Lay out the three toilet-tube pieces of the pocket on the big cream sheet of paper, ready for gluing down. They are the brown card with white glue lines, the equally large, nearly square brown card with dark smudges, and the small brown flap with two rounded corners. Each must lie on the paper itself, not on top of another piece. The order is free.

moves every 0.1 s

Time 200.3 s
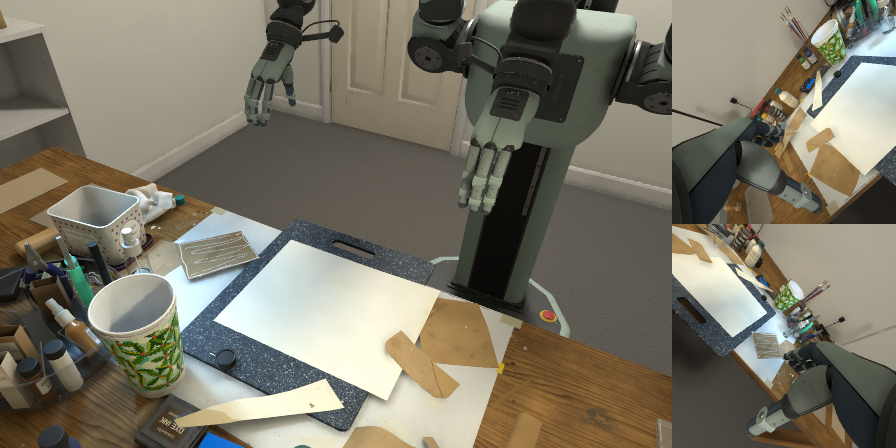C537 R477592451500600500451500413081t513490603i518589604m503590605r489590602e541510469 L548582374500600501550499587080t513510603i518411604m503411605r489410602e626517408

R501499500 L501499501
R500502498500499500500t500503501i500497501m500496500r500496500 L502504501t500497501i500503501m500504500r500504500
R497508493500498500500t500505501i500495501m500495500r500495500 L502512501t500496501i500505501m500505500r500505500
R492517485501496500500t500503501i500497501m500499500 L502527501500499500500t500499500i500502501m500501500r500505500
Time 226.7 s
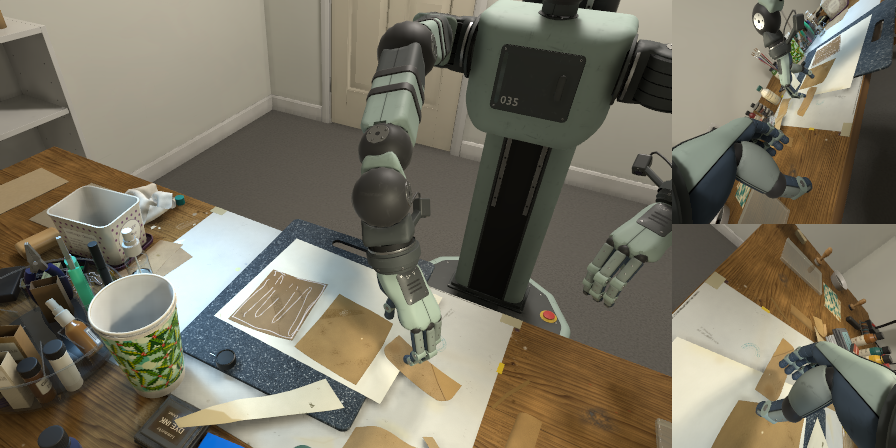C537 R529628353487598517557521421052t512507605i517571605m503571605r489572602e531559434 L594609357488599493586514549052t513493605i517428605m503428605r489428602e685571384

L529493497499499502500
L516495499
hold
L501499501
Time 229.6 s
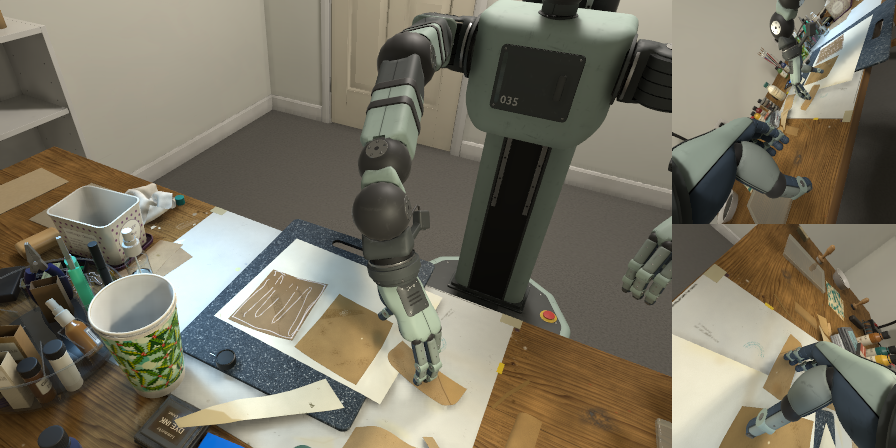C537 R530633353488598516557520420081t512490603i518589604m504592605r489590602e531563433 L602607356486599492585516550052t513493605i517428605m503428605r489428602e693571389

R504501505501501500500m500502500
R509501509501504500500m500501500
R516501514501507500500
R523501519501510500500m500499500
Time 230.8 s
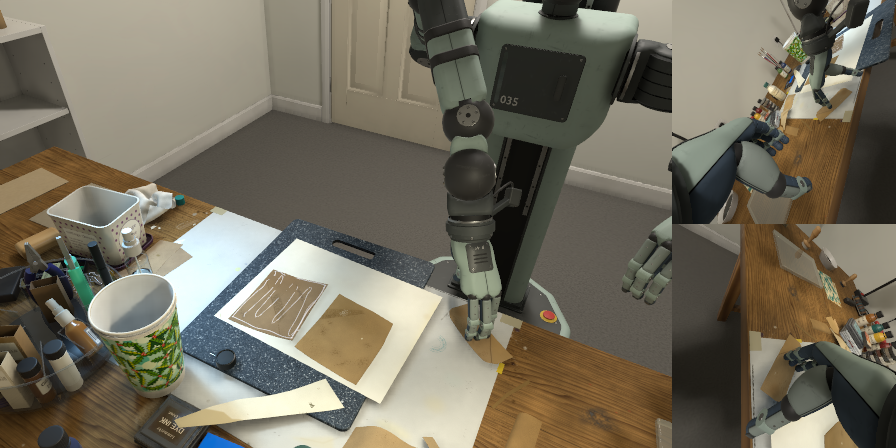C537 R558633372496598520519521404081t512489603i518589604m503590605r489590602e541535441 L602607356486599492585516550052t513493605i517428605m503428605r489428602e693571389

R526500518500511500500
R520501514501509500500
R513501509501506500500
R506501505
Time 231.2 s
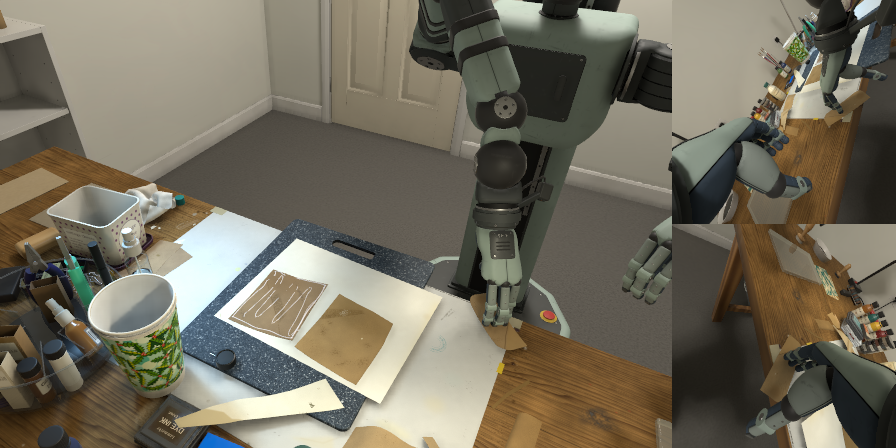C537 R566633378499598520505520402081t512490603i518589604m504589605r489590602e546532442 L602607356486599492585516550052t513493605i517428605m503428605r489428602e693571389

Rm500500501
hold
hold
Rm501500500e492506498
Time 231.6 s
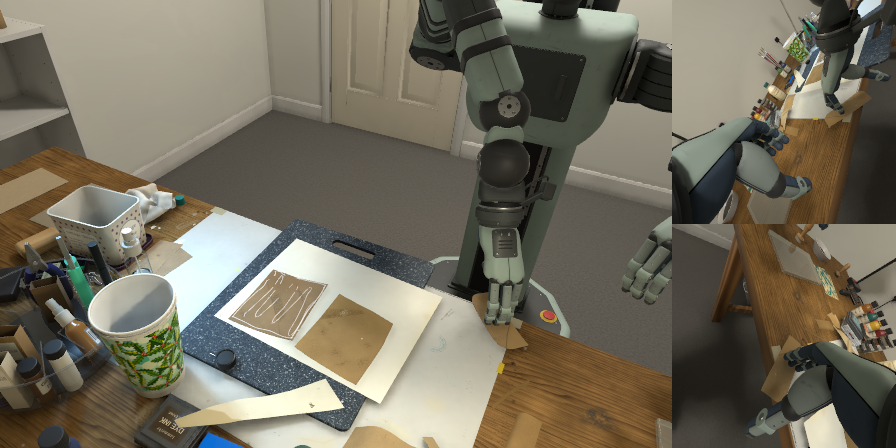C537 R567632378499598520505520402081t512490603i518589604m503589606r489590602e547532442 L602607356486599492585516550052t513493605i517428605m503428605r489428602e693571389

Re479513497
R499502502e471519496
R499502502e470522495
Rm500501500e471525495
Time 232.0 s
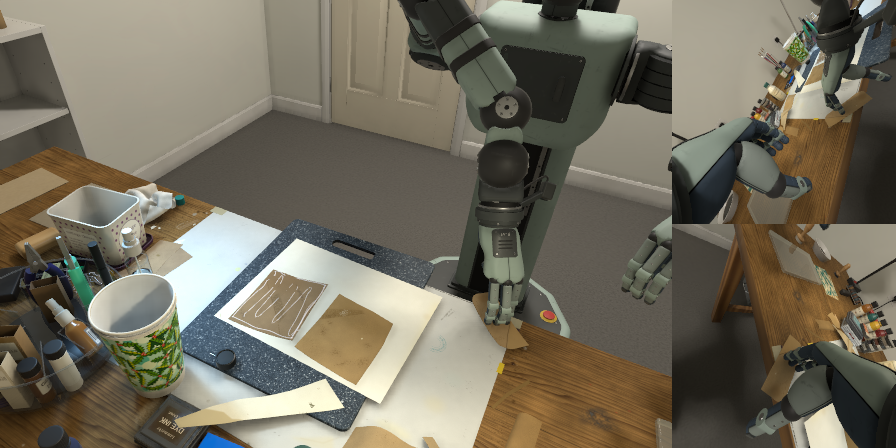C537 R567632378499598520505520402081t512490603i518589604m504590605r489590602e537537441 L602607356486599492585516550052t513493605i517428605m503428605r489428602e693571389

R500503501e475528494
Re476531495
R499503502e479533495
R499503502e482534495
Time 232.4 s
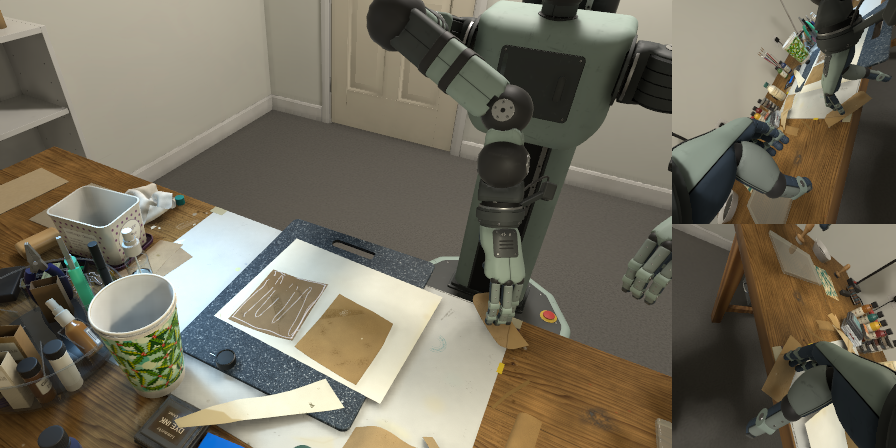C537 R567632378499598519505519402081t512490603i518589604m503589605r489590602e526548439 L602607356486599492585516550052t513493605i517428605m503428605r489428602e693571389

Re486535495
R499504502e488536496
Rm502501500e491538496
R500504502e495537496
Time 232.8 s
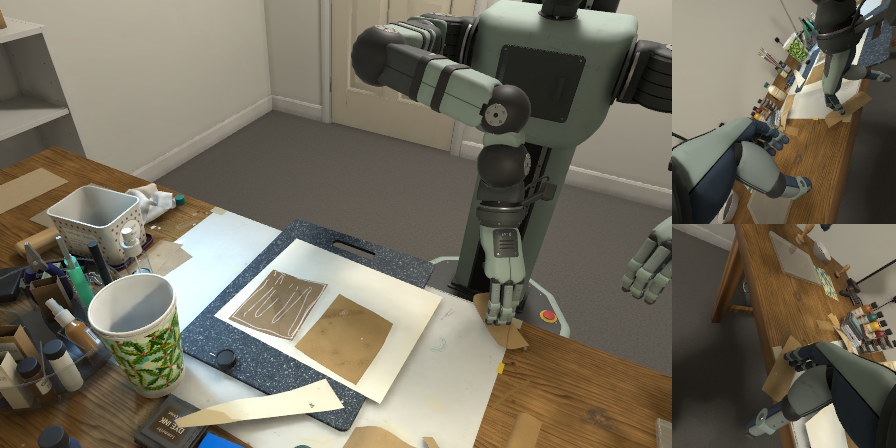C537 R567632378499598519505519402081t512490603i518589604m503590605r489590602e521562438 L602607356486599492585516550052t513493605i517428605m503428605r489428602e693571389

Re498537497
R500504502502499500500t500504501i500499500m501499500e501537497
R499504503500499499500t500508501i500496501m501495500r500496500e496526500
R498505504496499499500t500509501i500495501m500494501r500495500e490511505
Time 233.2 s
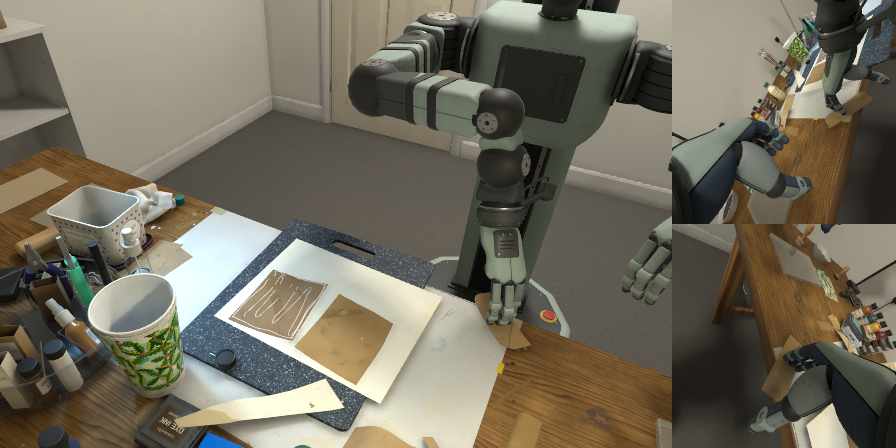C537 R567632378499599517505517402080t513495604i518586605m503588604r489587603e520574438 L602607356486599492585516550052t513493605i517428605m503428605r489428602e693571389

R497506506490500499500i500493501m500493501e482501510
R497506507485500499500t500505500i500494500m500493501r500496500
R497507507482499499500t500505500i500496500m500494500r500496500
R497506507481499499500t500505500i500496500m500495500r500496500
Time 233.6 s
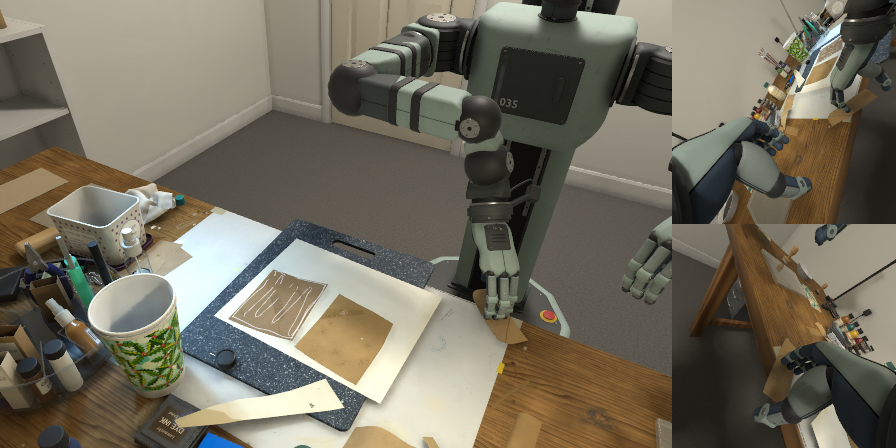C537 R566634379500600494506494400066t513502604i517579605m503581605r489582602e512577443 L602607356486599492585516550052t513493605i517428605m503428605r489428602e693572389

R498505507480500499500t500506500i500495500m500495500r500496500
R498504506480500499500t500506500m500494500r500496500
R499504506482500499500t500506500i500496500m500495500r500496500
R499504505483499499500t500505500i500496500m500495500r500496500
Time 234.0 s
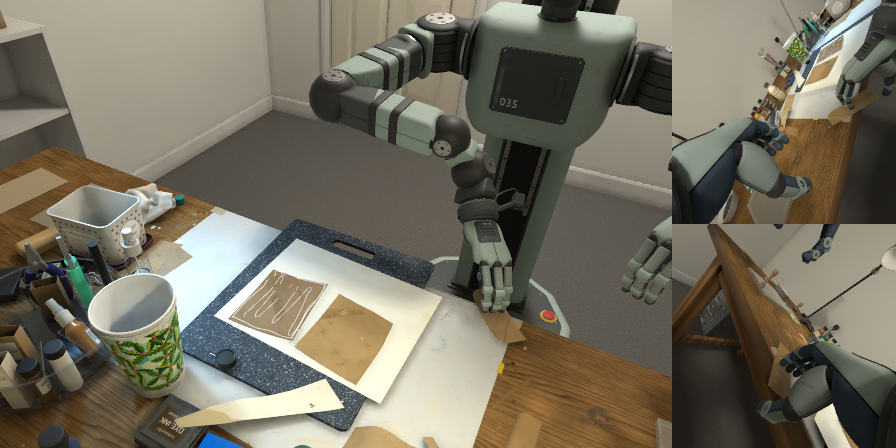C537 R566636380502595468506468406053t513509604i517574605m503575605r489577602e503584452 L602607356486599492585516550052t513493605i517428605m503428605r489428602e693572389

R499504504484499499500t500504500i500496500m500495500r500496500
R499502503485500499500t500504500i500496500m500495500r500496500
R499501502486500498500t500504500i500496500m500495500r500496500
R499500500486500498500i500495500m500495500r500496500e501507502
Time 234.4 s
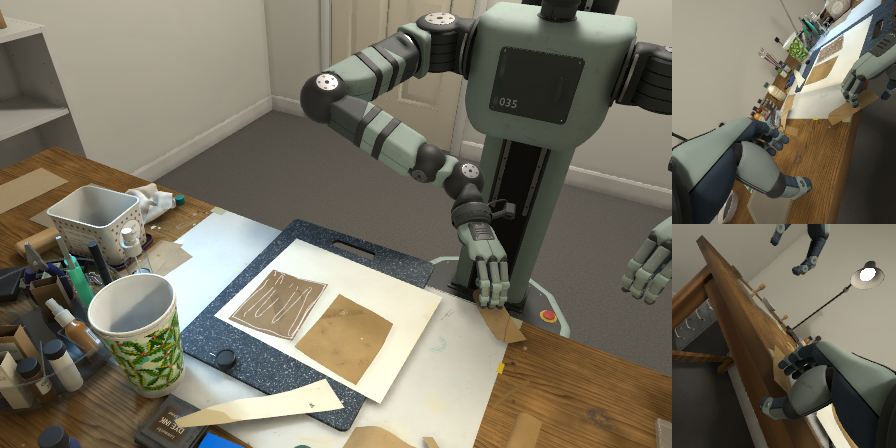C537 R566637381503586450506450414043t513513604i517569605m503569605r490573602e499588458 L602607356486599492585516550052t513493605i517428605m503428605r489428602e693572389

R499500499485500499500t500503500i500495500m500495500r500495500e506518500
R499500499484500499500t500503500i500495500m500495500r500495500
R499501499482500499500t500503500i500495500m500495500r500495500
R500501498480500499500t500503500i500495500m500495500r500495500
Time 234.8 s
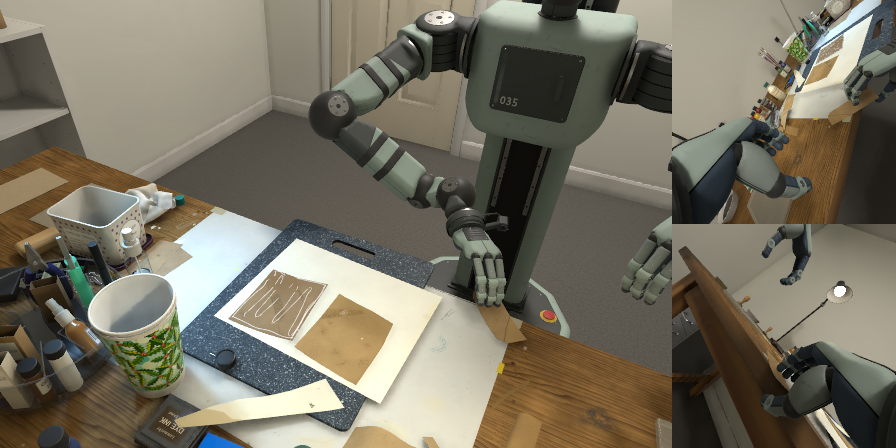C537 R565638379504574432505432426034t513516604i517563605m504563605r490567602e502595456 L602607356486599492585516550052t513493605i517428605m503428605r489428602e693571389

R501501499479500499500t500503500i500494500m500495500r500495500
R501501499479499499500t500504500i500494500m500495500r500495500e517534503
R501501499480499499500t500504500i500494500m500495500r500494500e515535509
R501501499482500499500t500504500i500494500m500495500r500494500e514534512
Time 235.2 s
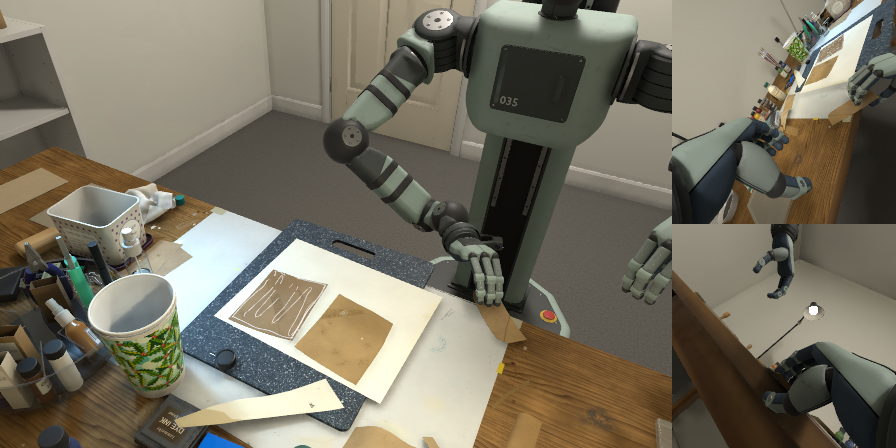C537 R565638378505552415504415448023t513520605i517556606m504557605r490560602e509609457 L602607356486599492585516550052t513493605i517428605m503428605r489428602e693571389

R501500500486500499500t500504500i500494500m500495500r500494500e511526510
R500498500492500500500t500504500i500494500m500495500r500494500
R500497500496500500500t500504500i500494500m500495500r500494500e502507506
R500497501t500504500i500494500m500495500r500494500e500506507
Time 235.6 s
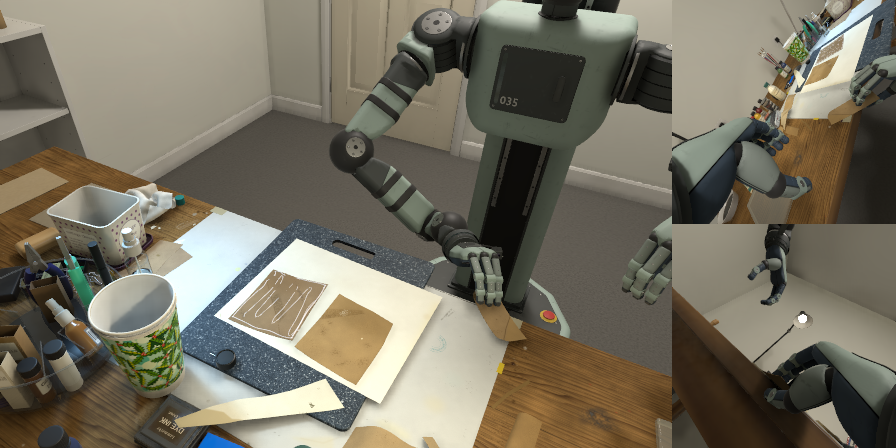C537 R566637377505543410503410457012t513525605i517549606m504551605r490553603e512616461 L602607356486599492585516550052t513493605i517428605m503428605r489428602e693571389

R500497501t500505500i500494500m500495500r500494500e498504506
R500496501t500505500i500493499m500495500r500494500e498502504
R500496501t500505500i500493499m500495500r500494500e498502505
R500497501t500505500i500494498m500495500r500494499e498503505
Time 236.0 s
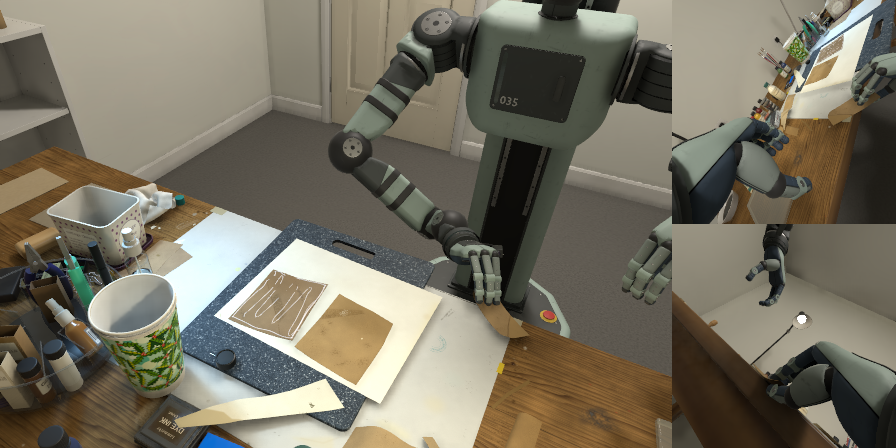C537 R566636377505543410503410457001t513530605i518542606m504545605r490546603e511618463 L602607356486599492585516550052t513493605i517428605m503428605r489428602e693571389

R500497501t500505500m500495500r500494499e499503505
R500497501t500507500m500495500r500494500e499503505
R500497501t500505498m500499499r500495500e499503505
R500497501t501511496i500495498m500497498e499503505
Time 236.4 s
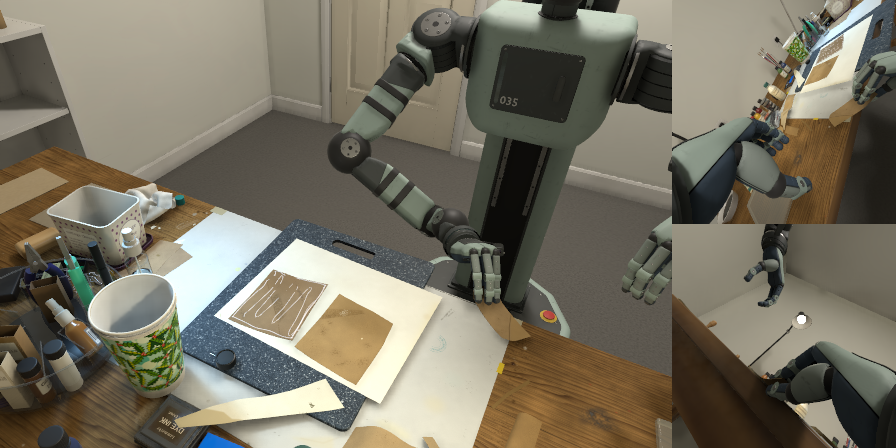C537 R566635377505543410503410457000t512529606i518540605m503542606r489539603e511619465 L602607356486599492585516550052t513493605i517428605m503428605r489428602e693571389

Rt501516495i499493497m500496498e499502504
R500498501t501518494i499493497m500495498
hold
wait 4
R499500500
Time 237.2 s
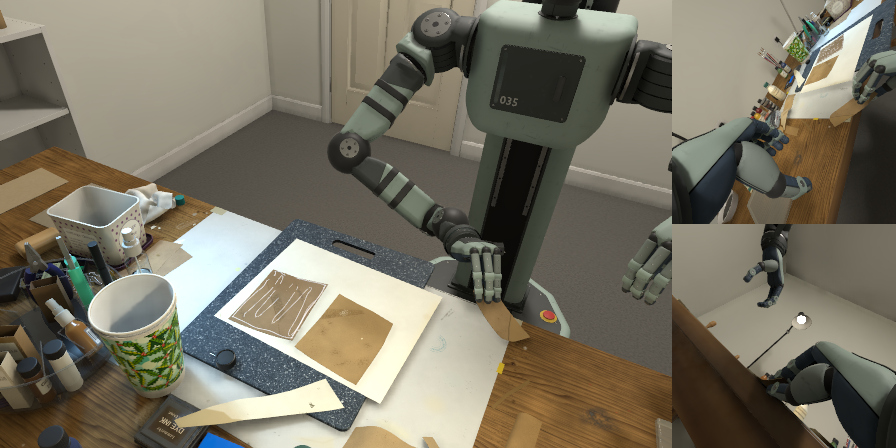C537 R566634377505543410503410457000t512530605i518539604m503540605r489538602e511620466 L602607356486599492585516550052t513493605i517428605m503428605r489428602e693571389

hold
hold
hold
R501493501
R502484500500500499500
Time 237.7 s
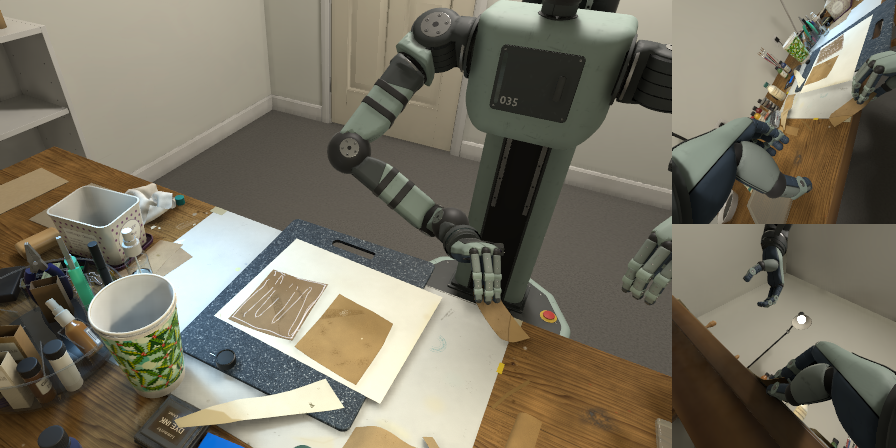C537 R566634377505543410503410457000t512530605i518539604m503540605r489538602e511619466 L602607356486599492585516550052t513493605i517428605m503428605r489428602e693571389

R502471499
R501462499500499500500
R492462501500496500500e478475502
R480468504500492500500e468467513
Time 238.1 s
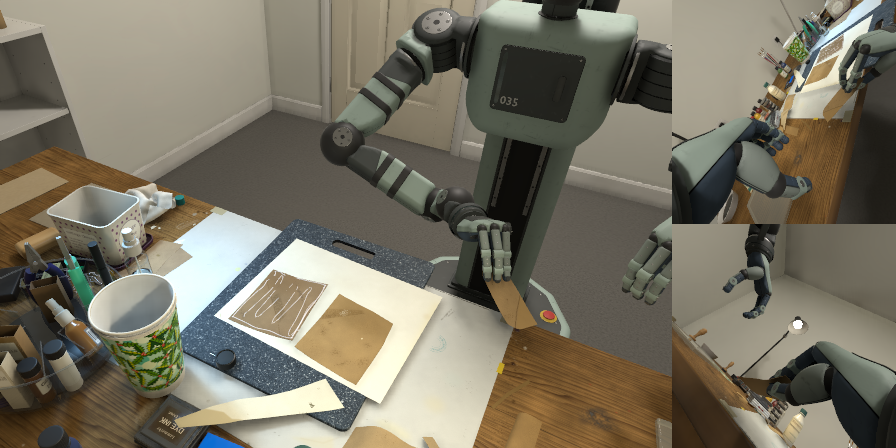C537 R566620376508543410504410457000t512530605i518539604m503540605r489538602e506612464 L602607356486599492585516550052t513493605i517428605m503428605r489428602e693571389

R465478507500487500500e459457527
R455486510500483499500e459454537
R450494511500480499500
R450498510500480499500
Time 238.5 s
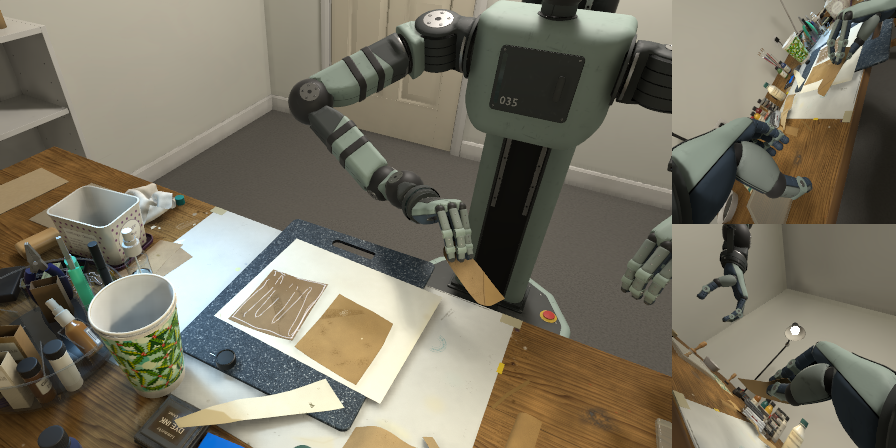C537 R549614380527542414513409460000t512530605i518539604m503540605r489538602e490595478 L602607356486599492585516550052t513493605i517428605m503428605r489428602e693571389

R452502508501480500500
R455506506501480500500
R457508505501481500500
R461510505501482501500
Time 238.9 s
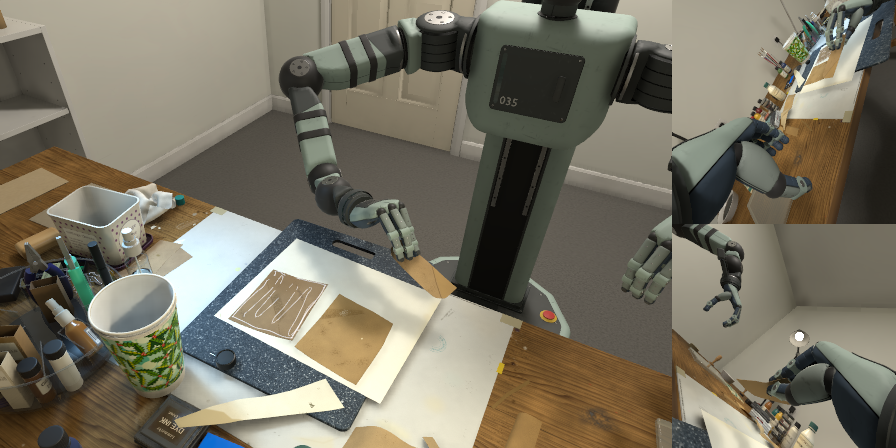C537 R531616382550543425523410464000t512531605i518539604m503540605r489538602e486588485 L602607356486599492585516550052t513493605i517428605m503428605r489428602e693571389

R469513505504485503500
R477517506507489505500
R486519505509495508500
R493520505509498509500
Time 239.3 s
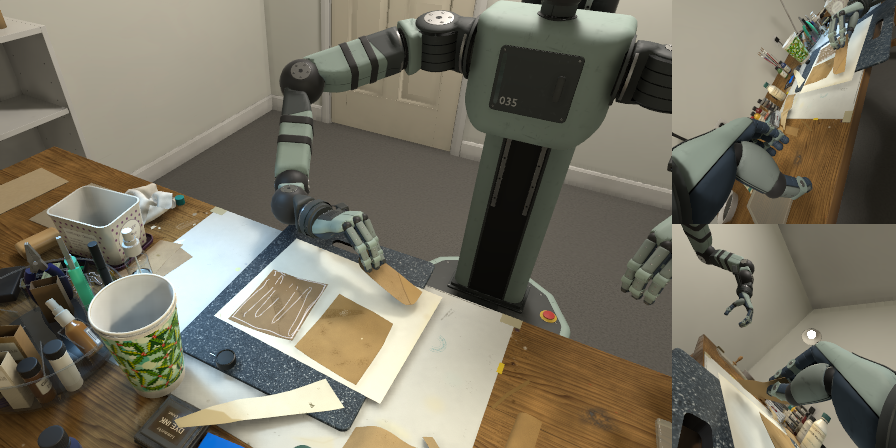C537 R520623384558552438535415461000t512531605i518539604m503540605r489538602e487589483 L601607356486599492585516550052t513493605i517428605m503428605r489428602e693571389

R497516504507500508500
R498511503505500505500
R499505502503500503500
hold
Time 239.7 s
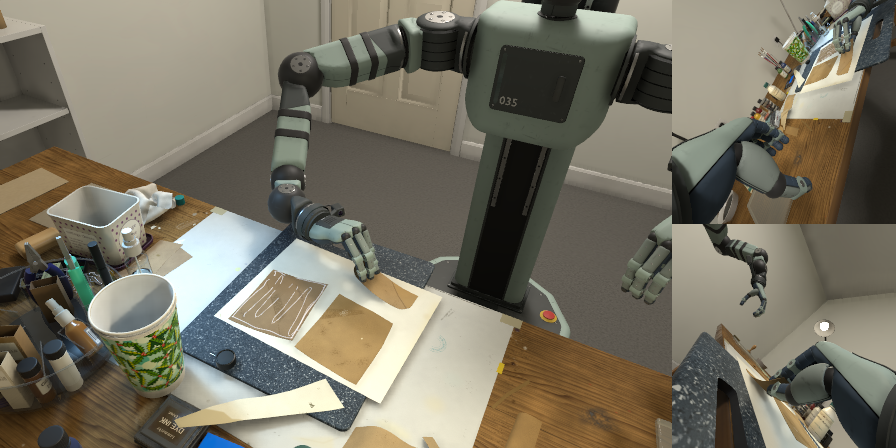C537 R519629385554562442542421455000t512531605i518539604m503540605r489538602e486586482 L602607356486599492585516550052t513493605i517428605m503428605r489428602e693571389

hold
R501499501
Rt502516495m501497499
R501499500502500502500t501511496i500498499m501502499r500504501
R501498500506500505500t501501498i500508501m500509500r500509501e498489502
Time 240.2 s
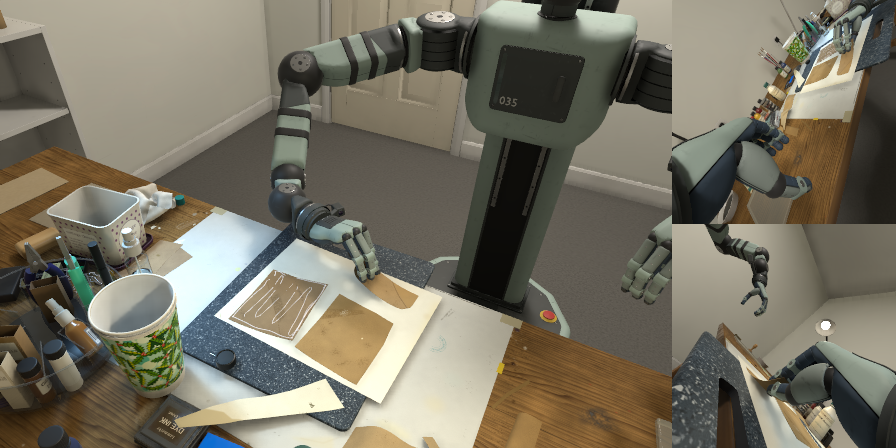C537 R519629385553563443543422454000t512531605i518539604m503540605r489539602e486585482 L602607356486599492585516550052t513493605i517428605m503428605r489428602e693571389

R502497499509500509500t500494499i500514502m500515501r499515500
R502497499512500511500t501492499i500517500m500512500r500512500
R502498499513500512500i500514499m500508500r501507499
R501498499514500513500t500496500i500507499r501505500
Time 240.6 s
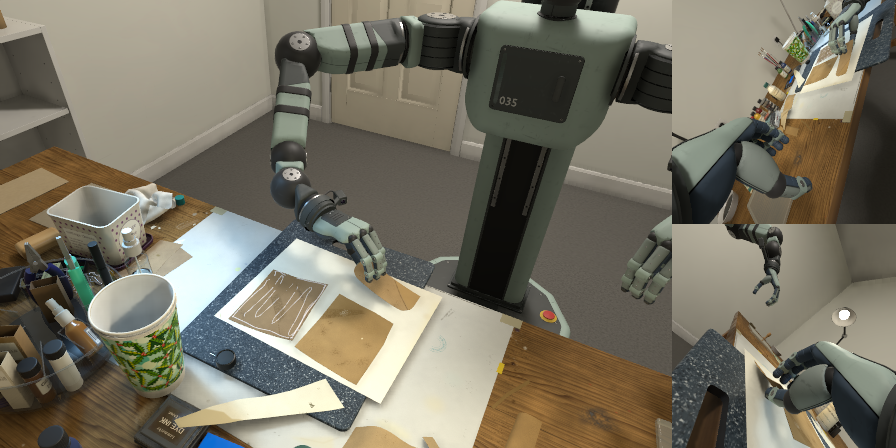C537 R520629385543578454553438443017t513524604i518554605m503554605r489553602e486574482 L602607356486599492585516550052t513493605i517428605m503428605r489428602e693571389

R502498499514500513500t500499500i500502500
R502498499514500513500i500499500
R502498499514500513500
R502498499514500513500
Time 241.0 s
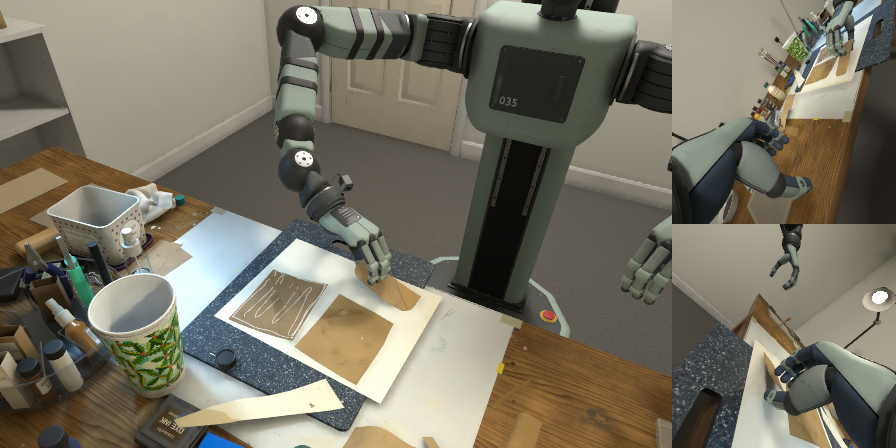C537 R520629385527592472563461432020t513523604i518556605m503556605r490556602e488562477 L602607356486599492585516550052t513493605i517428605m503428605r489428602e693571389

R501498500513500512500
R499498501511500510500r500499500
R496498505507500507500t500505499i500498500m500499500r500495500
R494499508t501509498i500496499m500498499
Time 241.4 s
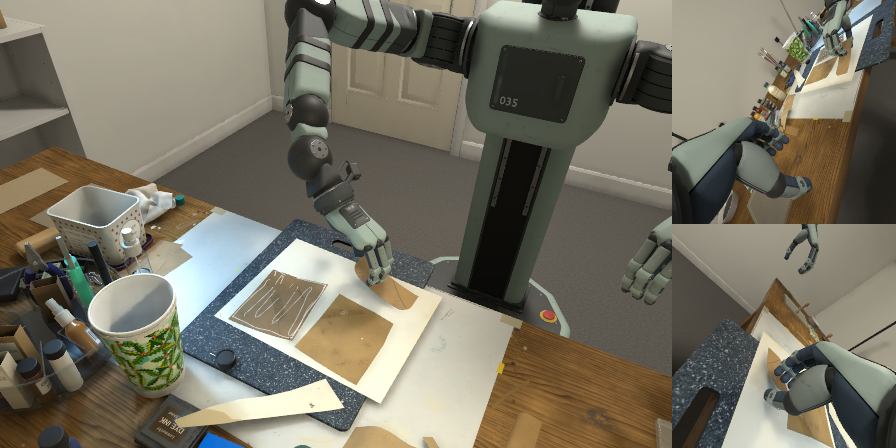C537 R519629386513598487567481428019t513524604i518555605m503555605r490554602e492553472 L602607356486599492585516550052t513493605i517428605m503428605r489428602e693571389

R494499508t501511497i500495498m500497499
R495499507500500500500t501507498i500496499r500498500
Rt500502500i500499500
Rt499498501
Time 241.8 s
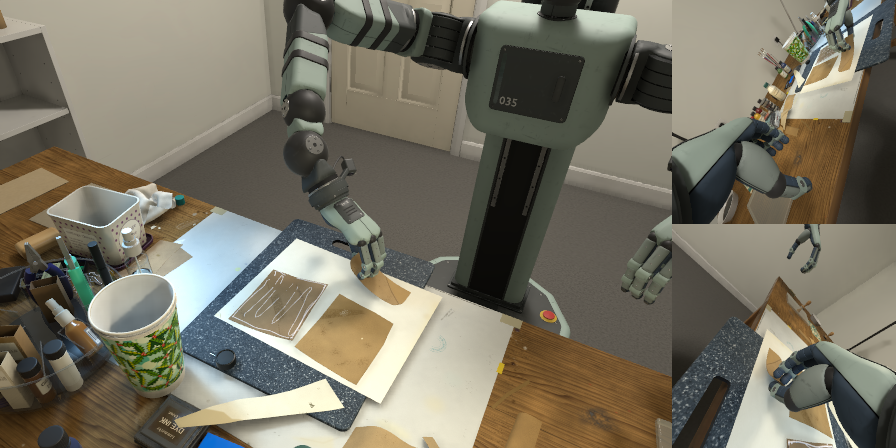C537 R517629388512598487567482428006t514533602i518551604m503553604r490550602e492552474 L602607356486599492585516550052t513493605i517428605m503428605r489428602e693571389

Rt499497502i500501501m500500501r500499500
Rt499496501r500498500
Ri500502501r500499500
R499499501501500501500t500490502i500508502m500508501r499508501
R499499501501500502500t500477503i500522502m500516502r499521502
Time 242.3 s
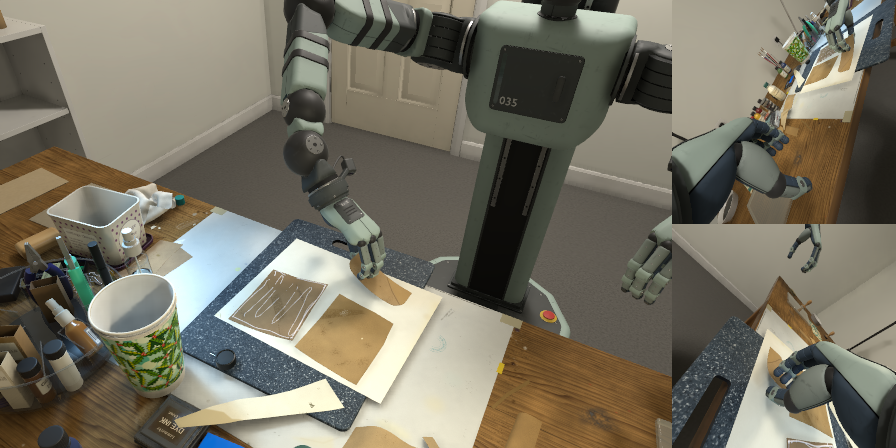C537 R517629388511599488567484428020t513525604i518557606m503557606r489553603e492552474 L602607356486599492585516550052t513493605i517428605m503428605r489428602e693571389

R498499502502500503500t500469501i500529500m500528500r500532500
R497499502504500504500t500474499i500523499m500521500r501524499
R496497502505500504500i500513498m500516498
R496495502504500504500m500507499r500507498
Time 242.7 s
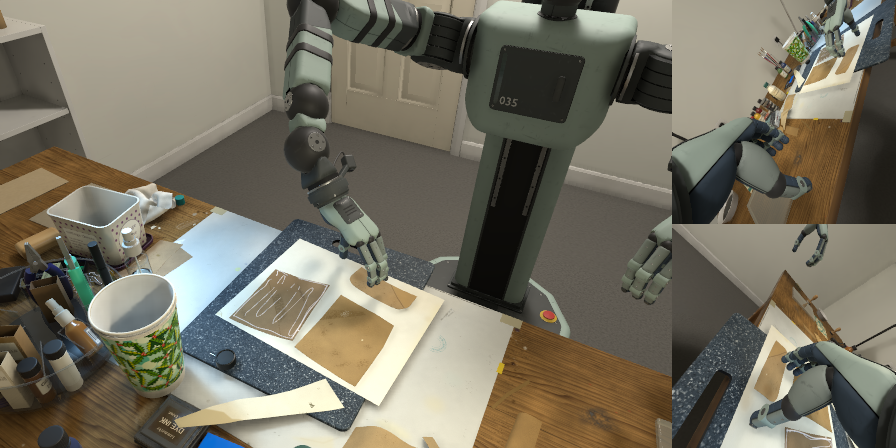C537 R515628389506600493568491427074t513496605i518583606m503582606r490581603e494550472 L602607356486599492585516550052t513493605i517428605m503428605r489428602e693571389

R496488504503500503500
R496480507502500502500
R495474516r500501500
R493472526
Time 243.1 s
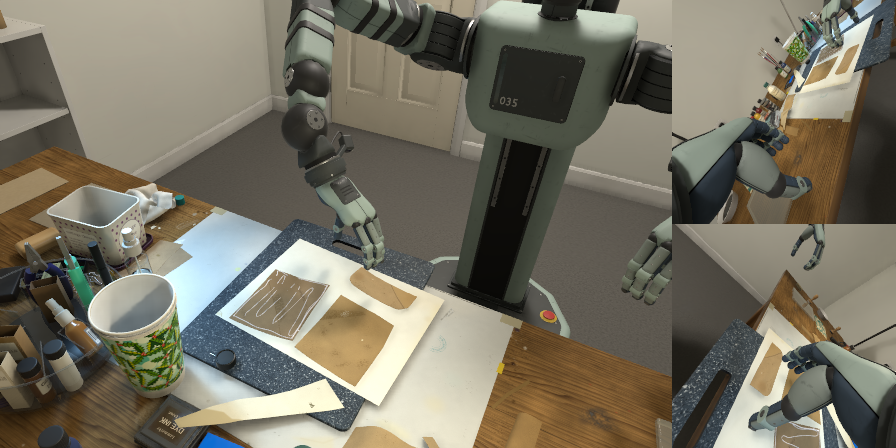C537 R513620393503600496568494427077t513495604i518584605m503584605r490585602e495544475 L602607356486599492585516550052t513493605i517428605m503428605r489428602e693571389

R491475539e492488539
R489479548e491492548
R490482551
R491483548
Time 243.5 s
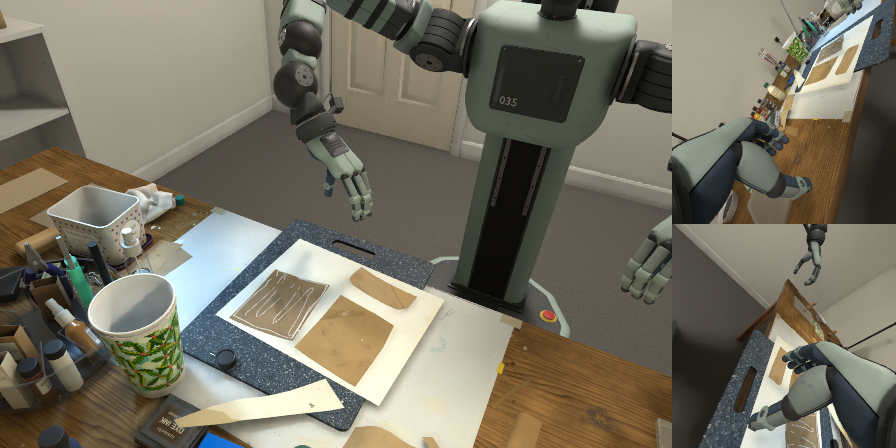C537 R508612412503600495568494427077t513495604i518584605m503584605r490584602e492540495 L602607356486599492585516550052t513493605i517428605m503428605r489428602e693571389

R494487536501500499500
R496492524
R498496512
hold
